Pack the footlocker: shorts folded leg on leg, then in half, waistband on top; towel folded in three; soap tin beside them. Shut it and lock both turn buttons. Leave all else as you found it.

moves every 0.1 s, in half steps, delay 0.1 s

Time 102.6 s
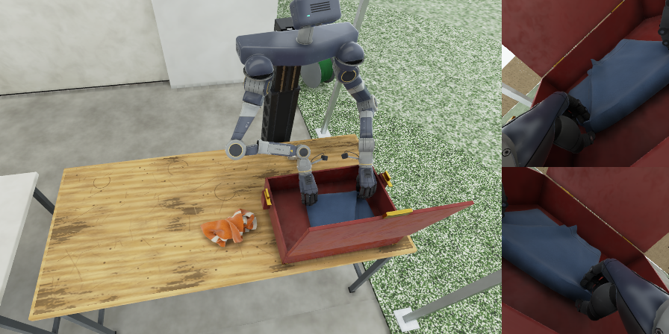C553 R579805436509599486520484403025t515527625i521567625m504567625r488567622l473569610e489755470 L639805445501599485494515599024t515473624i521433626m504433625r487432622l473431609e660760555

Rt501498500i500503500m500502500r500503500l500503500 Lt500503500i500497500m500498500r500498500l500497500
R498498501
Rt500498500m500502500r500502500 Lr500498500
hold
Rt500497500i500503500m500503500r500502500l500503500 Lt500503500i500497500m500497500r500497500l500497500
Rt500497500 L500498503
Rr500502500 Ll500498500
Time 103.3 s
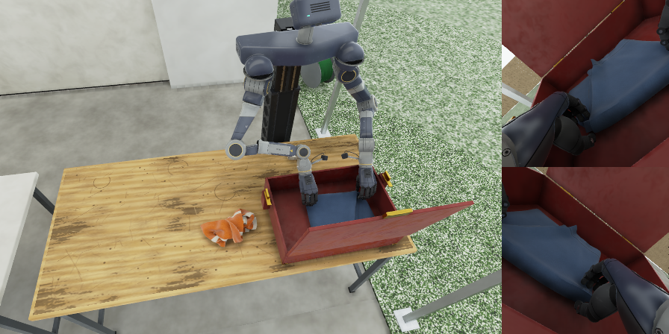C553 R579805436509599486520484403033t515523624i521571625m504571625r487572622l472574610e489755470 L639805445501599485494515599033t514477624i521429626m504429625r487428622l473426609e660760554

hold
Rt500497500i500503500m500503500r500503500l500503500 L498498501t501503500i500498500m500497500r500497500l500497500
hold
Ri500502500 Ll500498500
hold
Rt500497500i500502500m500503500r500503500l500503499 Lt500503500i500497500m500497500r500497500l500497500
R498498501 Lt500503500
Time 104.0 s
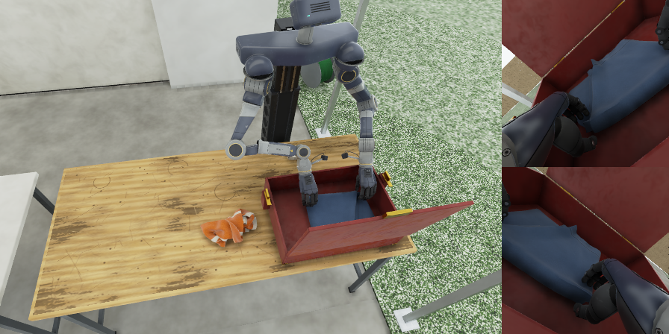C553 R579805436509599486520484403041t515519624i521575625m504575625r487576622l472578610e489755470 L639804445501599485494515599041t515481624i521425626m504425625r487424622l473422609e660760555

Ri500502500l500502500 Ll500498500
hold
R500492500t500499500i500501500 L498492501t500501500i500499500
R500484500 L498482501t500501500
R500478500t500499500i500501500m500501500r500501500l500501500 L499476498t500502500i500499500m501499500r500499500l500499500
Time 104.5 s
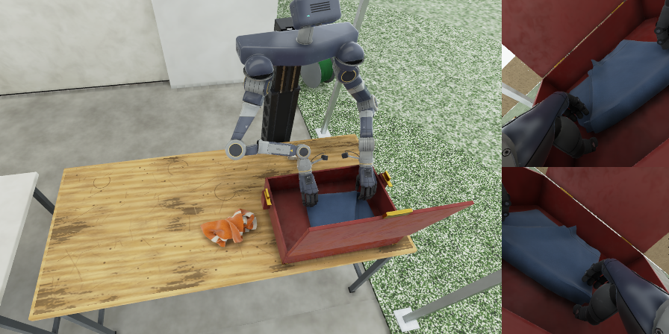C553 R579803436509599486520484403047t515516624i521578625m504578625r487578622l472581609e489754470 L639803445501599485494515599047t515484624i521422626m503422625r487422622l472420609e660760554

R500476500 L499476498t500501500
R499474498501500502500t500499500i500501500m500501500r500501500 L499476498502500499500t500501500i500499500m500499500r500499500l500499500
R499474498r500501500e502488487 L500476500
R500476500t500498500i500501500m500501500r500501500l500501500e502488487 L499474498t500501500i500499500m500499500r500499500l500499500
R499476498e502492490 L499474498
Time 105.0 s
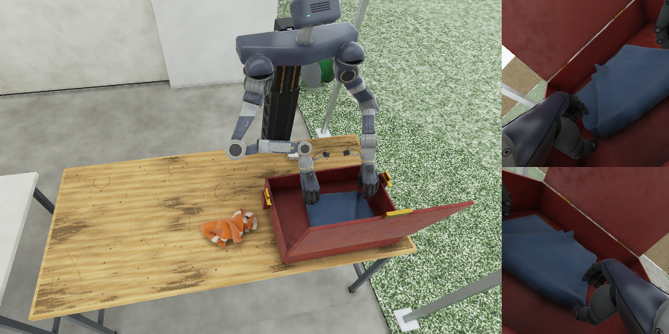C553 R579797435508599486520485403049t514515624i521579625m504579625r487579622l472581609e490753468 L639797445501599485494515599049t515485624i521421626m504421625r487421622l472419609e662759552

R500476500502500499500i500501500m500501500r500501500l500501500e502494493 L499476498t500502500i500499500m500499500r500499500l500499500
R500474500 L499476498501500502500t500501500l500499500
R499480498 L500480500
hold
hold
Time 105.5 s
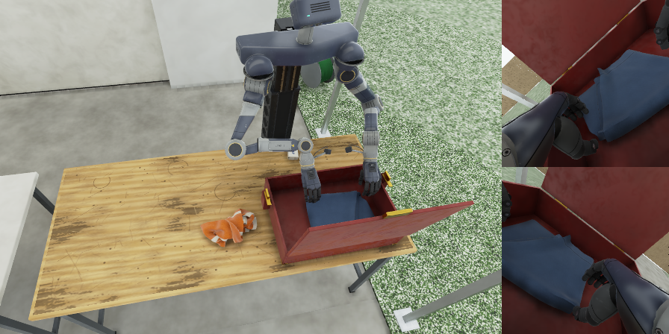C553 R579792435509599487520486403051t514514624i521580625m504580625r487580622l472582609e490751466 L639792444501599486494514599051t515486624i521420626m504420625r487420622l472417609e664757550

L498498501
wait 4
R500500500
hold
hold
hold
R507492484496500501500t501503500i500499500r500499500l500498500 L501478504
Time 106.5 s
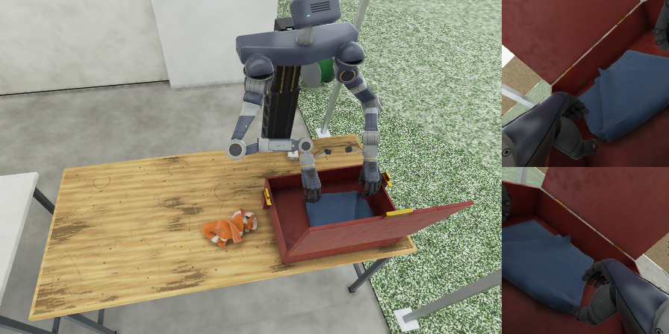C553 R579792435509599487520486403051t514514624i521580625m504580625r487580622l472582609e490751466 L639791444501599486494514599051t515486624i521420626m504420625r487420622l472417609e664757550

R517484465493498501500t501511499i500495500m500497500r500496500l500496500 L502458506
R522484458490496501500t501504500i500498500m500499500 L504452507
R522488458490496501500t501516497i499491499m500495499r500496500l500496500e517482480 L502454509e521480490
R521490459490498501500t500499500i500497500m500497500e517482480 L504454507e524478491
R519494460490498501500t500504500i500497500m500498500r500496500l500496500e518488485 L505456509
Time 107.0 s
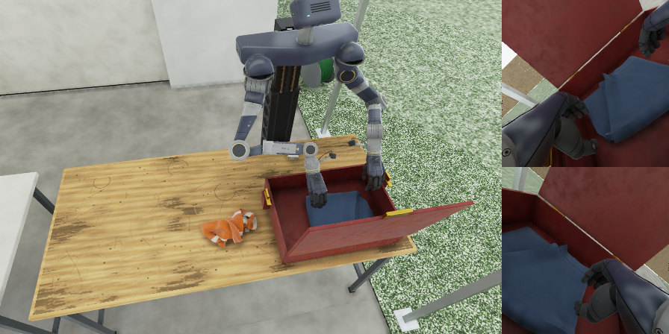C553 R583789425508598481522480405039t516522624i521575625m504578625r487576622l472578609e494748462 L640782445501599486494514599051t515486624i521420626m504420625r487420622l472417609e668753549

R522496461490496498500t501514497i500492499m500495500e518490487 L505460509
R523496462490496498500t500500501i500497501r500496500l500496500 L508462509
R522496464490498501500m500496500 L508464509
R522498464490498501500t499501500i500498500m500499500r500496500l500496500 L508466509t500501500i500499500m500499500r500499500
R523502462490496498500t501516495i500491497m500497499 L508468509
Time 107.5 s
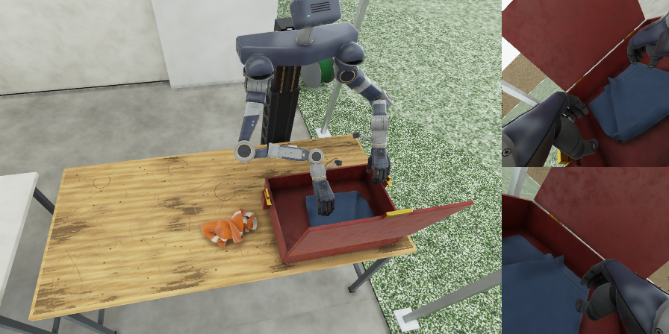C553 R590788413508596472525471408029t516526624i521569626m504571625r487571622l472572609e499745458 L643770447501599486494514599051t515486624i521420626m504420625r487420622l472417609e672749548

R525508461492496496500t500501501i500497500m500496501r500496500l501496500e521490490 L509470511502498499500i500498500m500499500r500498500l500499500
R525514458493496498500t499495502 L512470511t500501500
R526520457493494498500t499494503i500500502m500497501r500496500l500496500 L513472512500498500500t500501500m500499500l500499500
R528526458495494497500t500501500i500499500m500499500 L516474513
R527526461495496497500t501511497i500493498m500497499r500495500l500496500 L513476512500498500500t500501500i500499500m500499500l500499500
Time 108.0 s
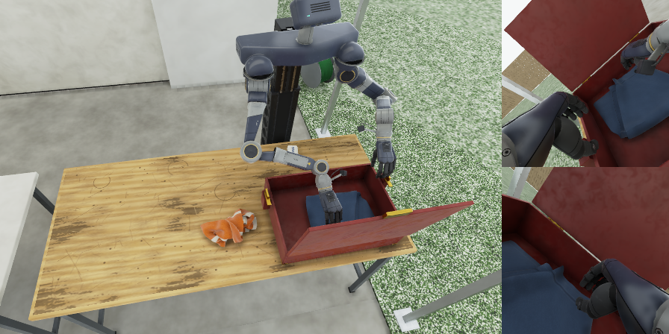C553 R598792401511593466529464411020t515530625i521564626m504566626r487565622l472567610e506743456 L646763450501599486492514599054t515488624i521418626m504419625r487418622l472416609e675745549

R526528465493496498500t500502500i500497500m500496500r500497500 L513476512m500499500
R525528471492496496500t500505499i500496499m500498499r500496500l500496500 L513478512500498500500t500501500m500499500r500499500l500499500
R522524479492496496500t501516494i500491497m500495498e530500501 L512482511t500501500
R518520487495496497500t500499500i500499500m500498500 L511484509499498498500
R516516494t501509496i500495498m500496499 L508486509
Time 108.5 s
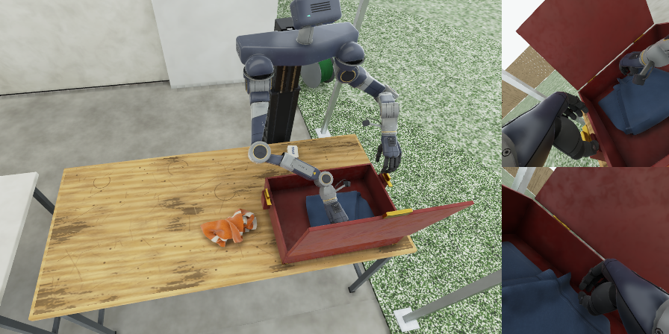C553 R605799392514591461531459415000t516544621i521555623m504561624r487560622l472562609e515744456 L650757452501599486491514599056t515489624i521418626m504418625r487417622l472415609e676742551

R516514500t499492504i500503502m500500502 L506488508
R514512501t500499501i500500501m500501500 L505490506
R511510501t502513494i499492497m500496498 L505490506
R513508502t500496501i500501500m500498500 L504492507e507488502
R513506502 L502494506
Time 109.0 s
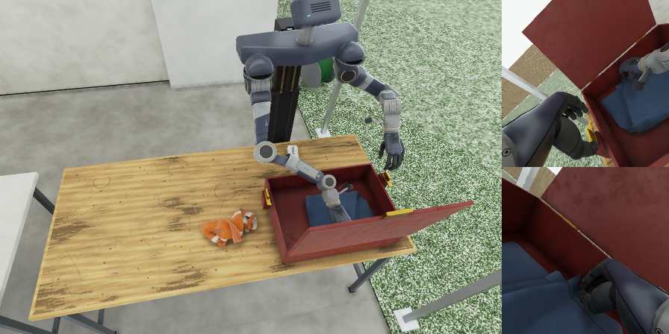C553 R609803391515591461532458415000t516545621i521555624m504558624r487560622l472561609e521745457 L653754454502599486490514599056t515489624i521418626m504418625r487417622l472415609e677741552

R513504502 L501494504
R513502502 L500494506
R514500504
R514500504t500498500 L500496503
R514502504 L500496503
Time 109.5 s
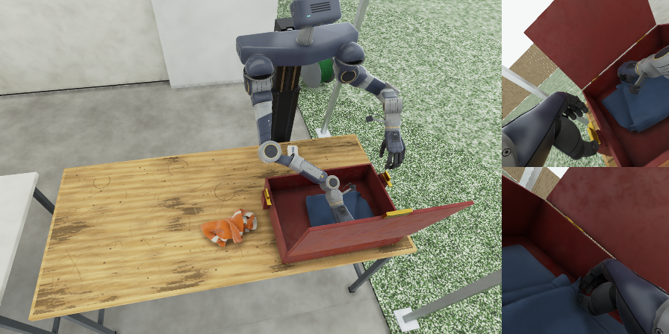C553 R614805392515591461531458415007t515536624i521558625m504559625r487560622l472561609e525745458 L653753455502599486491514599056t515489624i521418626m504418625r487417622l472415609e678740554

R513502502t500498500 L501496504
R514500504t500499501
R512500505t501503500i500499500m500499500r500494500l500494500 L498498504
R512502505t502510497i500496499m500498499 L498498504
R513502502t503515495i499492498m500496499
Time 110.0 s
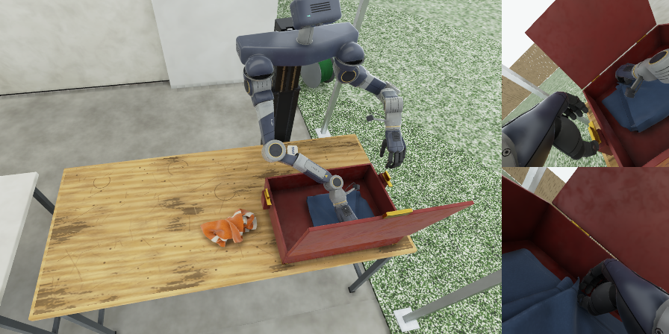C553 R618805392515591461532458415006t514537624i521558625m504558625r487556622l472558610e530744459 L654753455502599486490514599056t515489624i521418626m504418625r487417622l472415609e678739554

R514500504t502508497i500495498r500498500l501498500 L498496501
R511498504t501500500i500499500m500499500 L498496504
R511498504t500497501r500498500l500499500 L498496504
R511498504t500497501i500501500
R512498505t500497501i500501500 L500496503
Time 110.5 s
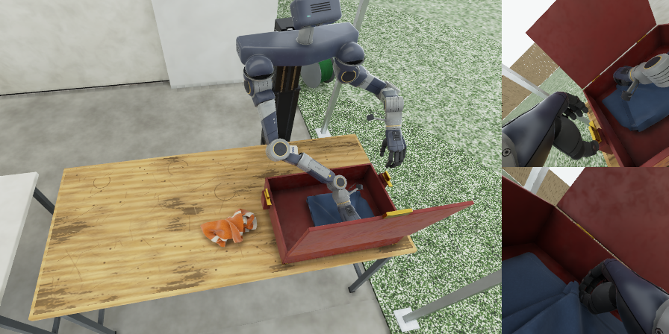C553 R621806393515591461531458415000t515543622i521555625m504555624r487553622l473555610e535744460 L654753456502599486490514599056t515489624i521418626m504418625r487417622l472415609e678739555

R511498504t500497502m500501501
R512500505t500497502
R512500505t501497501i500501501l500499500 L498498504
R511500504i500500501r500499500 L498496504
R510498505t501498500l500498500
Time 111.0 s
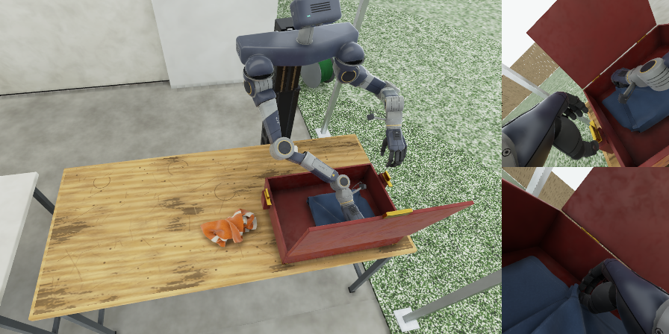C553 R625806394515591461532458415001t514540624i521556625m504556625r487552622l472554610e539743461 L655752456502599486490514599056t515489624i521418626m504418625r487417622l472415609e678739555

R505498503 L498498501
hold
Rt501499501
hold
Rt501496501i500503500m500502500r500508500l500506500
R496490501t502495501l500507500e499490493
R496478501t502495501m500502500 L497498503
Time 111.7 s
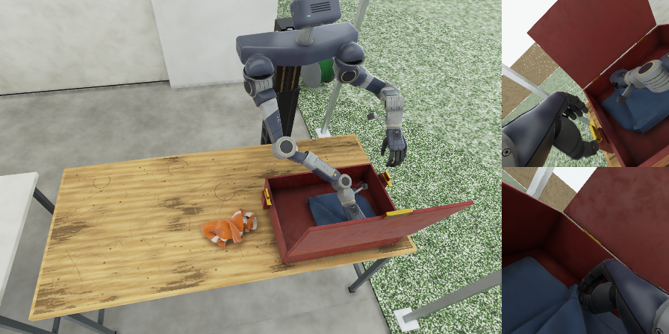C553 R627805394515591461532458415003t514539624i521556625m504557625r487552622l472554610e541742462 L655752457502599486490514599056t515489624i521418626m504418625r487417622l472415609e678739555

R497470503t502495501l500504500
R497466503 L495498504
R497464503501500502500t500499500
R495464504t499502500
R495462504 L496498501
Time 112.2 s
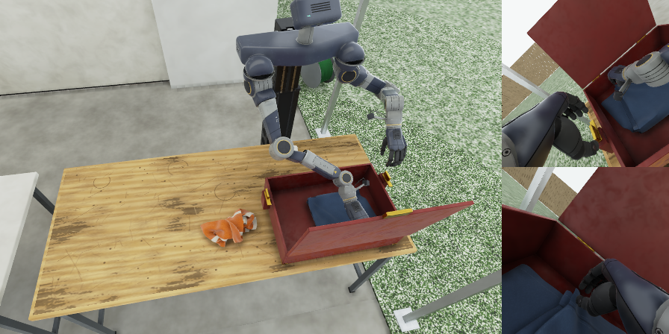C553 R627798394515591461532458415011t516533625i521559625m504559625r487559622l472561610e538740459 L655752457502599486490514599056t515489624i521418626m504418625r487417622l472415609e678739555

R493460504t500498500i500503500m500503500r500504500l501504500 Lt500501500i500498500m500498500r500498500l500499500
R487456506506498500500 L493498501503502500500
R478452511510496502500i500503500m500503500 L490498498503504500500t500502500i500498500m500498500l501498500
R466446516510496505500t500496500i500504500m500505500r500504500l500504500e457480476 L486498496503504500500
R453440522510496505500m500503500e450478474 L483498496503504500500t500503500i500498500m500498500r500498500l500498500
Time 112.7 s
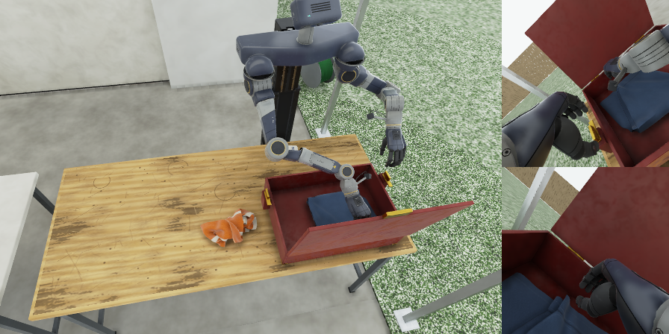C553 R625788395514592464533461414014t515532625i521561625m504561625r487562622l473564610e531738455 L654752457501599487491513599059t515490624i521416626m504416625r487415622l472414609e678738554

R441438526511496504500t500494500i500506500m500506500r500506500l500506500 L482496494503504500500l500499500
R432438528511496504500t500497500i500503500m500503500r500503500l500502500 L481496493503506500500t500502500i500498500m500498500r501498500l500499500
R428440529511496507500t500494500i500506500m500506500r500506500l500506500 L479498491
R425444532511498507500t500497500i500503500m500503500r500502500l500502500 L478498492502504499500t500502500i500498500m500498500r500498500l500498500
R426452533511498504500t500493500i500507500m500507500r500507500l500507500e435482494 L479498494503504500500
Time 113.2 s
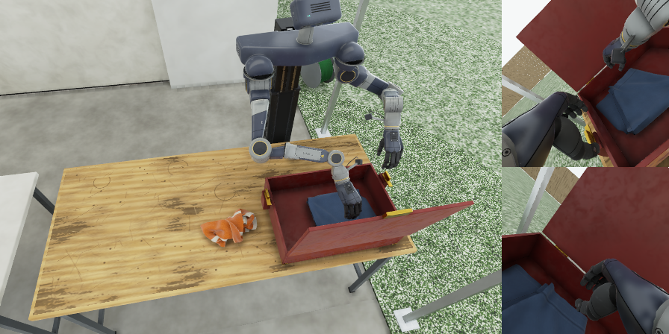C553 R611772402512596473538471412026t515526625i521567625m504568625r487568622l473570610e514733450 L650752455500599490496510599064t515493624i521414626m504414625r488413622l472411609e680737550

R428458532511496504500t500497500i500502500m500502500r500502500l500502500 L481498493503504500500t500503500i500497500m500497500r500497500l500498499
R428464529511494507500t500492500i500508500m500508500r500508500l500508499 L481498493503504500500l500497499
R431468530511494507500t500497500i500502500m500502500r500502500l500503499 L481498493504506499500t500503500i500497500m500497500r500497500l500496498
R431472530510494505500t500490500i500509500m500509500r500509500l501507500 L482498494504504499500
R426474531510494505500t500497500i500502500m500502500r500502500l500502500e439488512 L482498494504504499500t500503500i500497500m500497500r500497500l499496499
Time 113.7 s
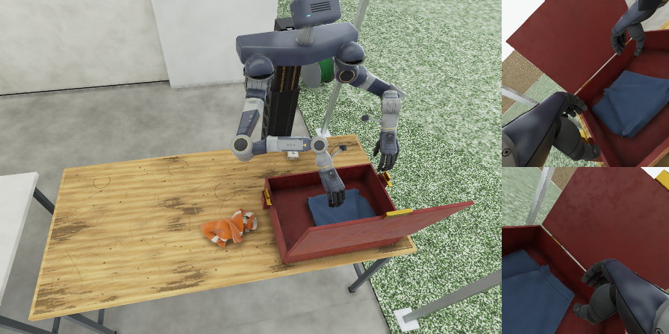C553 R589760412508598484543482412044t515517625i521577626m504577625r487577622l473579609e496730451 L644751452500600493500507600071t515496624i521410626m504410625r488410622l473410609e680735544

R425476532511496507500t500490500i500510500m500509500r500510499l500509500e438484513 L482498494503504500500
R423476533511496507500t500498500i500503500m500502500r500503499l500503500e437488519 L479498494504504502500t500503500i500497500m500497500r500497500l499495498
R421478533511494507500t500490500i500510500m500510500r500510500l500506499e438492526 L479498494506504500500
R419482534512494505500t500496500i500503500m500504500r500503500e438494532 L482498494504504499500t500503500i500497500m500497500r500497500l500497499
R417486536511494504500t500489500i500510500m500511500r500510500l500508498e434496540 L482500494504504499500
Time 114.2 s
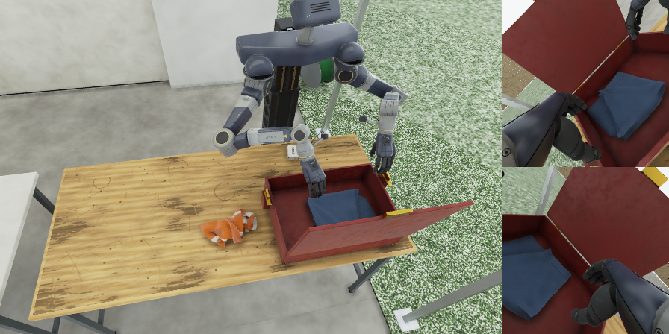C553 R569754421503600493548492413062t515508625i521586626m504585625r487586622l473587609e479728456 L639751450500600497504503600079t515500624i521406626m504406625r487406622l472405607e681733537

R421490533510494505500 L482500494504504499500
R451494520l500505498 L487498498
R484498509l500503499
hold
L501500502
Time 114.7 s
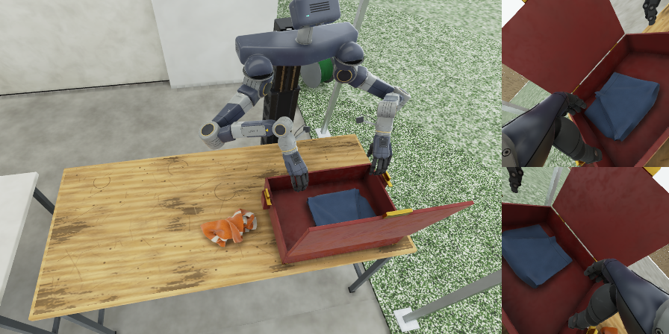C553 R553751428501600500552499414083t515497625i521595626m504596625r487596622l473594607e467727465 L636751449501600500507500600083t515502624i521404626m504404625r487404622l472403606e681731533

hold
hold
hold
L498500504
hold
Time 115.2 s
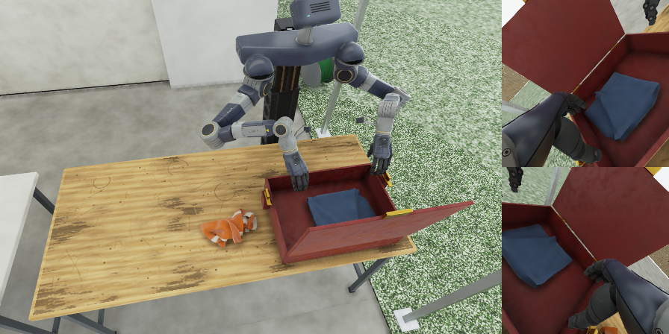C553 R554752428501600500552500414083t515497625i521595626m504596625r487596622l473596606e467727464 L636751449501600500507500600083t515502624i521404626m504404625r487404622l472403606e681731533

hold
hold
B500499500
B499493499
R498500501 L498498501 B497483498
B496474497
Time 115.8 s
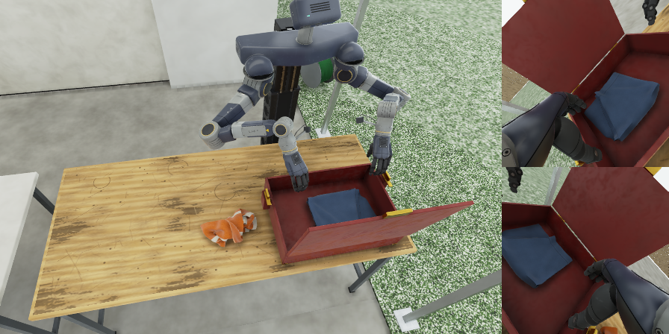C553 R553751428500600500551500414083t515497625i521595626m504596625r487596622l473596606e466727464 L636752449500600500507500600083t515502624i521404626m504404625r487404622l472403606e680731533

B495466496
B494458495
B493451494
B492446493
B491442492
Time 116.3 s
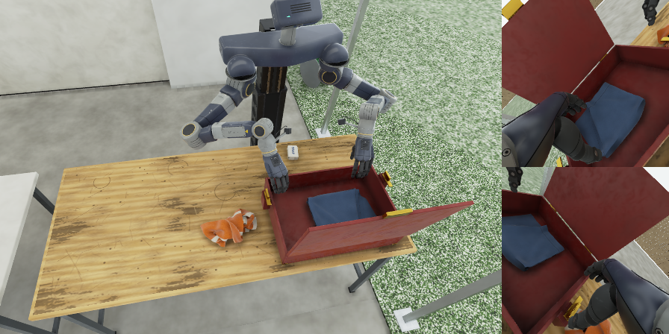C553 R534752426500600500550500414083t515497625i521595626m504596625r487596622l473596606e444727464 L616751446500600500508500600083t515502624i521404626m504404625r487404622l472403606e660731528

B491437492
B490434492
B490433492
B490432491
B490432491
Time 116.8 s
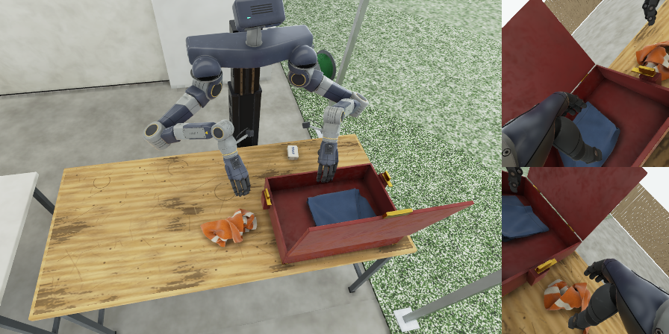C553 R496752422500600500548500412083t515497625i521595626m504596625r487596622l473596606e407727462 L579751440500600500511500599083t515502624i521404626m504404625r487404622l472403606e624731521

B490434492
B491438493
B492442493
B492447493
B493452494
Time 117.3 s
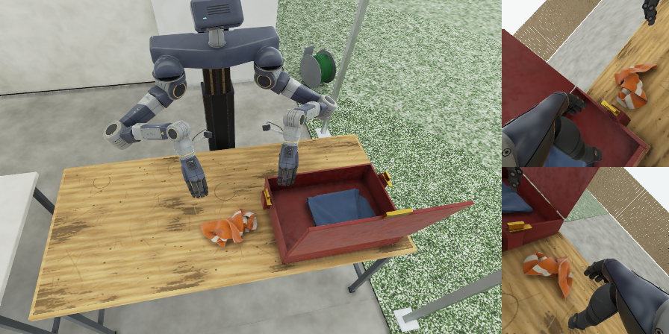C553 R452752419501600500545499411083t515497625i521595626m504596625r487596622l473596606e369727462 L536751434501600500515500599083t515502624i521404626m504404625r487404622l472403606e588731514

B494459495
B495467496
B496475497
B498483498
B499492499
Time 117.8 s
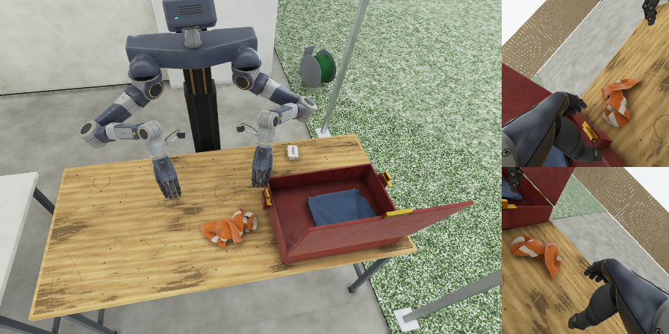C553 R428752418501600500543499410083t515497625i521595626m504596625r487596622l473596606e346727463 L512751431501600500516500599083t515502624i521404626m504404625r487404622l472403606e566731511

hold
hold
hold
hold
hold
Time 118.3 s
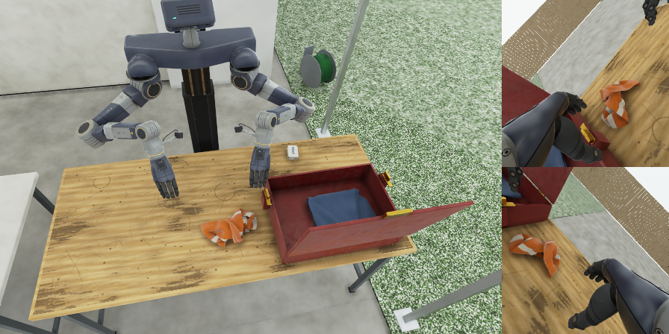C553 R427752418500600500543500410083t515497625i521595626m504596625r487596622l473596606e344727463 L511752431500600500516500599083t515502624i521404626m504404625r487404622l472403606e564731511

hold
hold
hold
R521524509489506496500t500499500m500499500r500498500l500498501 L486508468502514499500t500499500m500502500r500501500l500501501
R540548513477510491500t500503500i500497500m500495500r500495500l500496502 L470520431506526498500t500495500i500503500m500505500r500505500l500504502
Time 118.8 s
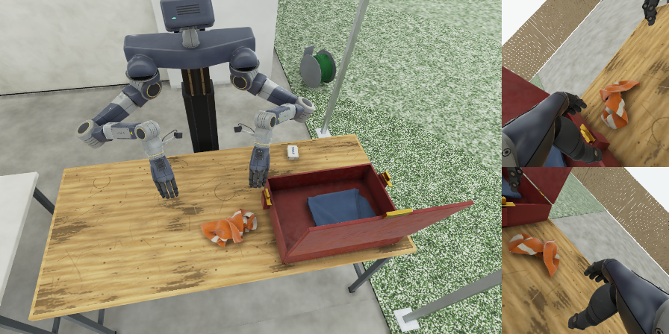C553 R427752418501600500543500410083t515497625i521595626m504596625r487596622l473596606e344727463 L511751431501600500516500599083t515502624i521404626m504404625r487404622l472403606e564731511

R547556513471510490500r500495500 L466526419506532498500
R546554511471510490500t500506500i500497500m500495500r500495500l500496502 L467526423506532498500t500496500i500507500m500505500r500505500
R544552512473512489500t500508500i500497500m500495500r500495500l500497501e530558520 L471526428505532496500t500496500i500503500m500505500r500505500l501504501
R542550512473512489500t500505500i500493500m500495500r500495500l500496501e529556522 L473526434503532497500t500496500i500506500m500505500r500505500l501504501
R536550509471512490500t500507500i500497500m500495500r500495500l500496500e529556528 L475528440503532497500t500496500i500503500m500505500r500505500l500506501
